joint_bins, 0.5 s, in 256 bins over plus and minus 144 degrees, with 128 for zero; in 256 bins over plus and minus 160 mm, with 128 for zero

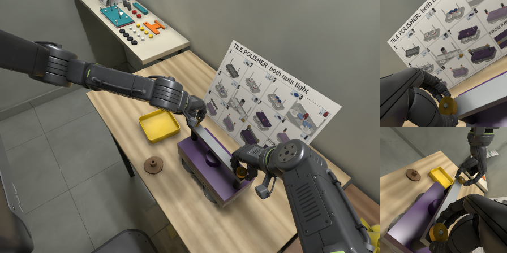R joints 56 36 -84 78 100 -47 -62, 497 -97 170, 0 0 -100, 3 100 0, 27, tips 12 20 104, 20 58 106, 5 59 105, -8 34 55, -18 33 50. L joints 31 29 -62 99 5 -77 73, 505 115 168, 0 0 -100, -98 -22 0, 26, tips 13 -19 105, 20 -58 106, 5 -58 105, -9 -34 55, -18 -33 50. Torso joints 941. Base. Camera 213 -239 724, 38 49 -79, 80 -60 0

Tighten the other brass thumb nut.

128 128 128 128 128 128 128 22 130 149 119 127 116 124 128 117 124 128 129 126 129 128 125 132 134 124 129 137 142 113 14 134 89 103 125 149 118 127 146 117 128 128 125 128 128 127 128 128 128 128
